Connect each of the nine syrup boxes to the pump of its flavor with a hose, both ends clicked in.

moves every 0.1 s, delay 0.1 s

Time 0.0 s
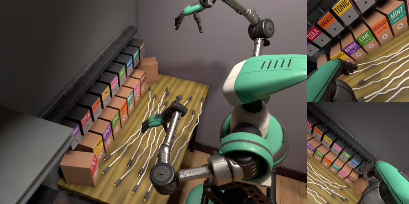C543 R541661552500600500405499530096t515488623i521606624m504606625r487607622l472604602e630665556 L502761478500600499595500470096t515512623i521394624m504394625r487393622l472396602e508726388

hold
Lm500502500
Li498500500m500519499r500511501l500502501
Li496500500m500544485r500542494l502524507
Li495500500m501554462r502563467l506554496
Lm502539457r503549448l507560468
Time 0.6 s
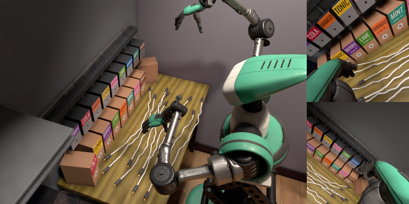C543 R541661552500600500405499530096t515488623i521606624m504606625r487607622l472604602e630665556 L502761478500600499596500470091t515512623i519394624m504418622r487412622l472404606e508726388

Li498500500m502516471r502521458l504536455
Ll501510466
Lm500501494l500499487
Lm500500495r500500498l501500497
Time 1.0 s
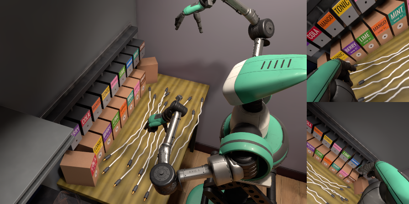C543 R541661552500600500405499530096t515488623i521606624m504606625r487607622l472604602e630665556 L502761478500600499596500470072t515512623i515395624m506456579r490461571l478462566e508726388

Rm500498500 Lr500500498l501500498
Ri498500500m500481499r500489501l500498501 Lr500500498
Ri496500500m500456485r500458494l502476507 Lr500500498
Ri495500500m502446462r502437467l506446496 Ll500499499
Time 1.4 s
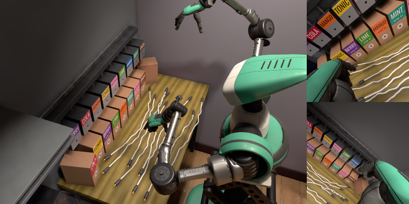C543 R541661552500600500405499530096t515488623i521606624m504600625r487604622l472604603e630665556 L502761478500600499596500470072t515512623i515394624m506456574r490461568l479462561e508726388

Rm502461457r503451448l507440468 Lr500499499
Ri498500500m502484471l505464455 Lr500499499l500499499
Rl501491466
Rm500499494l500501485
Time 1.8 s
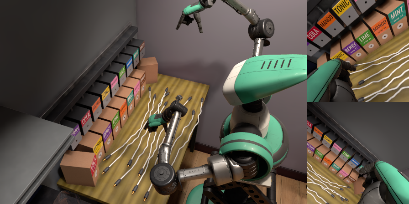C543 R541661552500600500405499530071t515488623i516604624m506544581r490539574l479538576e630665556 L502761478500600499596500470072t515512623i515394624m506456574r490460567l479461560e508726388

Rm500500495r500501495
Rl500500497 B503496498
B510485494
B518470488
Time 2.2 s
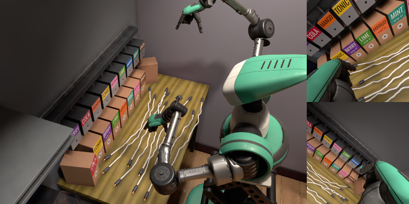C543 R542661552500600501405499531072t515488623i515606624m506544575r490540567l479539560e630665556 L502761478500600500595500470072t515512623i515394624m506456574r490460566l479461560e508726388

B525459483
B528453480
B528455481
B522464485
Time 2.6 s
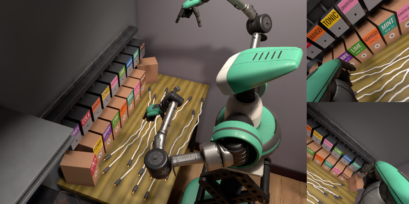C543 R542661571500600501406499535072t515488623i515606624m506544574r490540566l478539559e631665572 L499761499500600500594500466072t515512623i515394624m506456574r490460566l479461560e502726409

R502497493 B514479491
hold
hold
hold
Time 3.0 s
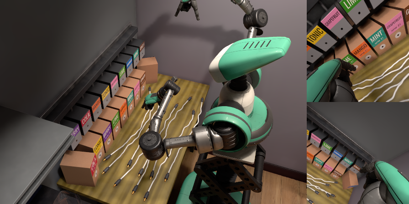C543 R543662587500600500407500537072t515488623i515606624m506544574r490540566l478539559e632665583 L498761515500600499593499463072t515512623i515394624m506456574r490460566l479461560e497726424

hold
hold
hold
hold
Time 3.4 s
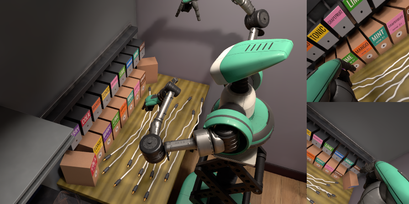C543 R543661584500600501407499537072t515488623i515606624m506544574r490540566l478539559e632665582 L498761513500600500593500463072t515512623i515394624m506456574r490460566l479461560e498726423

hold
hold
hold
R498505504497503501500t500502501i500498501 L499500500t500498501i500502501
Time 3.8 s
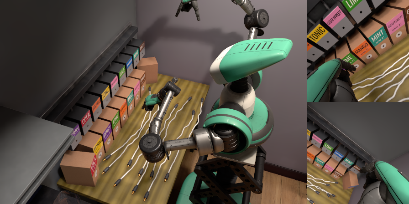C543 R543661584500600501407499537072t515488623i515606624m506544574r490540566l478539559e632665582 L498761513500600500593500463072t515512623i515394624m506456574r490460566l479461560e498726423

R496510508493507502500t500507502i500493502 L498501498499500500500t500493502i500507502
R493514511489510503500t500512501i500488501 L496501496499501500500t500488501i500512501
R491517512488512504500t500513500i500489500 L496501495499501499500t500487500i500511500
R490520512486513504500t500509500i500492499 L495501495499501499500t500491500i500508499
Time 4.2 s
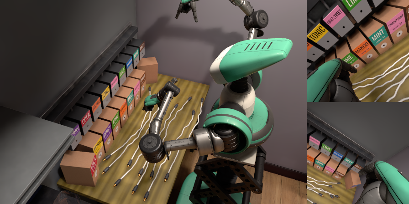C543 R541664586497600492410501545061t515494625i515597626m506544574r490540566l478539559e632667584 L497761513500600499593499463061t515506625i515403626m506456574r490460566l479461560e498726422

R489520512485513504500i499491499 L495502495499501500500i500509499
R489521513485513504500i500488500 L495502495498501500500i500512500
R488522512485512504500t500502498i500487500 L495501494498502500500t500498498i500513500
R488522511484512505500t500508499i500487500 L495501494t500492499i500513500
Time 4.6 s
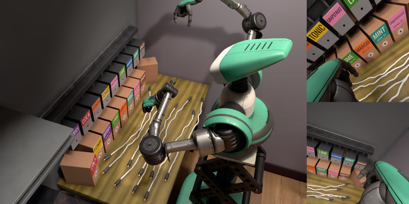C543 R536672591488596474420506559044t515504625i515583625m506544574r490540566l478539559e632673588 L495762510501600497592498462044t515496625i515417625m506456574r490460566l479461560e498726420

R487521510484512505500t500510500i500490500 L495501494499501500500t500490500i500511500
R487521510484511504500t500511500i500495500 L495502494499501500500t500489500i500504500
R487522509484511504500t500511500i500497500 L495501494499501500500t500489500i500503500
R487523509483511504500t500510500 L495502494499501500500t500490500
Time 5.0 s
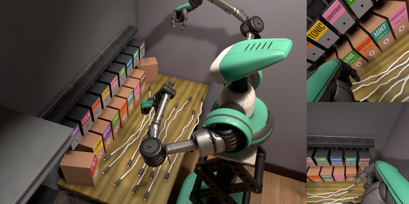C543 R531681594477587456429516569028t515514625i515570625m506543574r490540566l478539559e632680592 L493763508501600495592497460028t515486625i515430625m506457574r490460566l479461560e498725417

R486522508483511504500t500502499i500495499 L495502495498502500500t500498499i500505499
R486522508483510504500t501515496i502482495m500500498r500501498l501501498 L495502494t501485496i502518495m500500498r500500498l500500498
R487521507483510504500t500503500i499500500m500500501r500501500l501500500 L495501494499501500500t500497500i499500500m500500501r500500499l500501500
R487521507482510503500t501511498i501492498m500500499r500500499l501500500 L495501494499501500500t501489498i501507498m500500499r500500499l500500499
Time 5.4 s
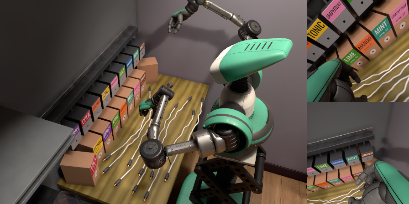C543 R525689597464572441439530573013t515524623i516562624m506543573r490540566l479539559e631689595 L491764506501600493591496458013t515476623i516438624m506457573r490460566l479460559e498725415

R487521506482510503500t500496502i499509502m500500501r500500501l500500501 L495502494499502500500t500504502i499490503m500500501r500500501l500500501
R487522506483510503500 L495502494499502500500
R488521506483510503500i499508502r500500501 L495502494499501500500i499492502
R488521506482510503500 L495501494498501500500
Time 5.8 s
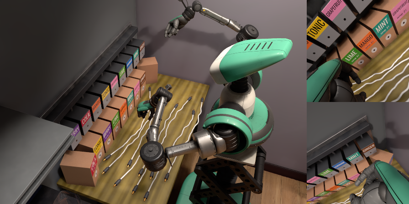C543 R519697600453554431447545572012t516527624i516565625m506543574r490541566l479539559e631697597 L489765503501600492590496456013t516473624i516434625m506457574r490460566l478461559e499725412

R489521506482510503500 L495502494498501501500
R489522505483509503500 L495502494499501501500
R489521505483509502500 L495502494499502501500
R489520505482510502500 L495502494
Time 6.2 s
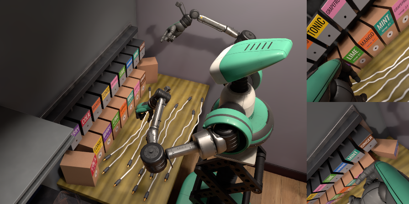C543 R514705602441534427454561565016t515525625i515568626m506543574r490540566l479539559e630706598 L487765501500599490589495455016t515475625i515432626m506457574r490460566l478461560e499725410

R490520506482510502500 L495502494499501500500
R491521505482510502500 L495502494499501500500
R492521505482510501500e502517498 L495502495498502501500
R492521505482510501500e501515498 L495503494
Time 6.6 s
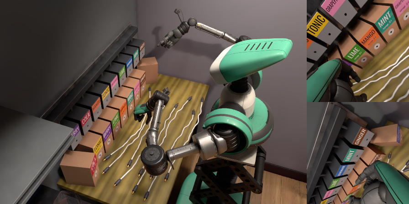C543 R509713604431514429460575554016t515525625i515568626m506543574r490540566l479539559e630714598 L485766498499599488588495454016t515475625i515432626m506457574r490460566l478461560e499725407

R492520505482510501500 L495502494499501501500
R492520505482510501500 L495503493499501501500
R493521505483510501500 L495503494498502501500
R494521505483510500500 L494503493
